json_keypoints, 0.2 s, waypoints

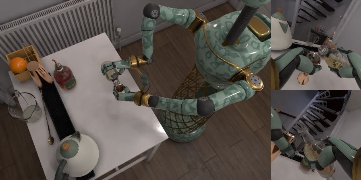R 532 -192 153, 76 -6 -65, 60 -32 73, 41, tips 13 14 104, 17 66 104, 3 68 105. L 518 -124 141, -3 -92 -39, -100 0 6, 0, tips 12 -33 103, 18 -48 104, 4 -43 103. Camera 679 300 1084, -22 -36 -91, -88 48 2
{"right": {"points": [441.2, -184.2, 231.4, 513.7, -182.2, 131.2, 550.2, -201.8, 175.5], "thumb": [13.0, 13.6, 103.5], "index": [17.3, 65.8, 104.3], "middle": [3.3, 67.8, 104.8]}, "left": {"points": [521.3, -13.2, 187.8, 508.2, -123.8, 141.9, 528.2, -123.8, 140.6], "thumb": [12.4, -32.6, 103.4], "index": [18.0, -47.5, 104.2], "middle": [3.6, -42.5, 103.4]}}

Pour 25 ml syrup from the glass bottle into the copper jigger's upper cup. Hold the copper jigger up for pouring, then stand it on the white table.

{"right": {"points": [440.9, -182.4, 233.8, 517.6, -186.0, 138.8, 545.4, -199.8, 172.8], "thumb": [16.4, 49.6, 91.1], "index": [17.0, 41.9, 99.1], "middle": [3.6, 53.8, 101.0]}, "left": {"points": [521.1, -13.2, 188.1, 508.1, -123.7, 142.2, 528.0, -123.7, 140.9], "thumb": [13.5, -37.6, 102.3], "index": [17.6, -43.6, 103.1], "middle": [3.6, -40.7, 102.5]}}
